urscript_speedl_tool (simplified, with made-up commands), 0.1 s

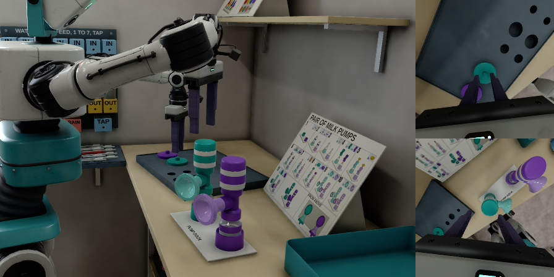R -5 260 1170, 1 100 8, -48 7 -87, 78. L -97 447 1592, 0 100 0, -35 0 -94, 32. Base. Camera 529, 1 25 97, 100 -3 0

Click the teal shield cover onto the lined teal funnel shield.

right: speedl(in_tool([0.045, 0.028, 0.050, -0.25, 0.13, 0.05]), a=5)
right: rq_move(100)
left: speedl(in_tool([0.000, 0.000, 0.000, 0.00, 0.00, 0.00]), a=5)
left: rq_move(191)
set_base([0.000, 0.000, 0.00])
